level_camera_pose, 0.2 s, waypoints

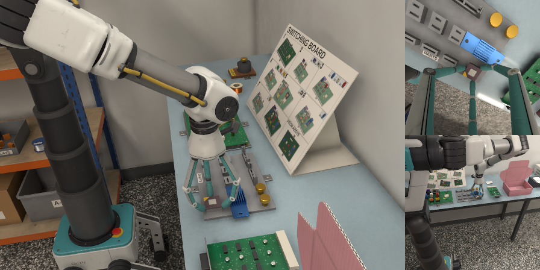R -33 604 664, 0 100 0, 13 0 -99, 44, tips 0 -27 199, 25 15 199, -24 14 199. Base. Camera 616, -5 53 84, 100 9 0
R492651416500600500513500401044t500500500i500500500m500500500 B500500500

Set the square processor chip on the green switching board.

R492651416500600501512501401025t500506498i493496498m507496498
